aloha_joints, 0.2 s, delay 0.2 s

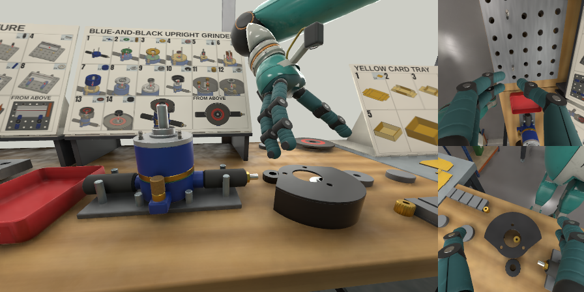R joints 123 53 -98 93 129 -107 -53, 393 -174 99, -60 -29 -74, -43 90 0, 126, tips 0 -85 140, 12 82 142, -12 83 141. L joints 114 118 -74 113 -69 98 14, 372 452 195, 0 0 -100, 98 -17 0, 19, tips 0 19 145, 12 -18 146, -12 -18 147. Torso joints 396. Base. Head -6 16. Camera 190 -10 149, 96 -10 -27, -11 -99 0
[1.987, 2.057, -1.294, 1.976, -1.204, 1.716, 0.237, 0.15, 0.000, 0.019, 0.145, 0.012, -0.018, 0.146, -0.012, -0.018, 0.147, 2.142, 0.925, -1.710, 1.627, 2.250, -1.866, -0.920, 1.00, 0.000, -0.085, 0.140, 0.012, 0.082, 0.142, -0.012, 0.083, 0.141, 0.396, 0.000, 0.000, 0.000, -0.107, 0.276]

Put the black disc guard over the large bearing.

[1.988, 2.057, -1.294, 1.976, -1.203, 1.716, 0.237, 0.15, 0.000, 0.020, 0.145, 0.012, -0.019, 0.146, -0.012, -0.018, 0.147, 2.086, 0.908, -1.716, 1.623, 2.203, -1.832, -0.931, 1.00, 0.000, -0.084, 0.140, 0.012, 0.083, 0.142, -0.012, 0.083, 0.142, 0.396, 0.000, 0.000, 0.000, -0.108, 0.276]
